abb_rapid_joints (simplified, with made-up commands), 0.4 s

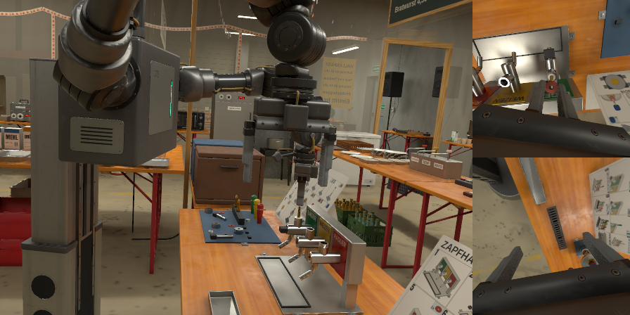R joints 140 47 -134 122 -70 25 -124, 437 -361 1170, 0 0 -100, 99 17 0, 110. L joints 99 31 -114 103 -69 3 154, 515 242 985, 0 0 -100, 11 99 0, 22. Torso joints 825. Base. Camera 409 -989 1287, -8 99 -15, 99 9 7
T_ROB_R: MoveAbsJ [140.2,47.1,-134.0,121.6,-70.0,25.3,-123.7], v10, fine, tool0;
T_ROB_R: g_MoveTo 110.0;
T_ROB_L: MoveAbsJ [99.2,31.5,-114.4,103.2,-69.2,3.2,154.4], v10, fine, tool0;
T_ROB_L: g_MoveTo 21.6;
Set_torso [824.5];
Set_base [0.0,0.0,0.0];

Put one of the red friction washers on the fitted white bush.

T_ROB_R: MoveAbsJ [140.3,47.2,-134.0,121.6,-70.0,25.2,-123.7], v10, fine, tool0;
T_ROB_L: MoveAbsJ [97.9,31.4,-114.7,102.7,-68.6,2.1,154.1], v30, fine, tool0;
T_ROB_L: g_MoveTo 16.7;
